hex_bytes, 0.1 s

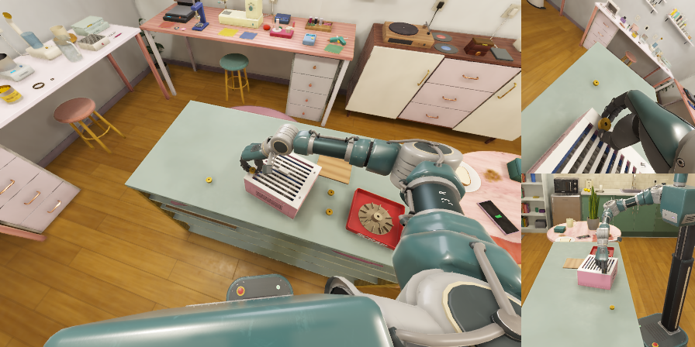R -33 606 397, -1 100 0, -93 -1 36, 19, tips 16 29 124, 24 62 125, 6 63 125, -10 42 57, -22 41 52. Base. Head -5 58. Camera 739, 0 85 53, 100 0 0

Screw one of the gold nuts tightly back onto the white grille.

7FD7FC8007FE7F89DFF53800800800800800800800800800800800800800800800800800800800800
